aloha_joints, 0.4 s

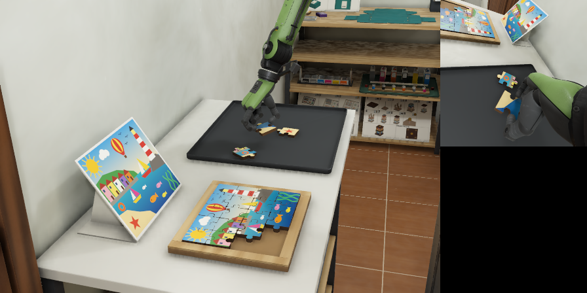R joints -63 77 81 4 97, 198 -564 53, -16 14 -98, 92 -33 -19, 28, tips 16 18 107, 16 76 108, 7 45 62, -10 43 56. Torso joints 854. Base. Camera 1309 323 623, -66 -63 -40, -68 73 -3
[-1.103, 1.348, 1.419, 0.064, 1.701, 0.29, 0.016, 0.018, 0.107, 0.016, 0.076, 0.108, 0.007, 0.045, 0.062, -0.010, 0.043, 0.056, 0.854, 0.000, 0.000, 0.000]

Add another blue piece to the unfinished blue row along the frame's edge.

[-1.102, 1.350, 1.423, 0.060, 1.702, 0.13, 0.016, 0.026, 0.105, 0.017, 0.066, 0.105, 0.007, 0.045, 0.062, -0.010, 0.043, 0.056, 0.854, 0.000, 0.000, 0.019]
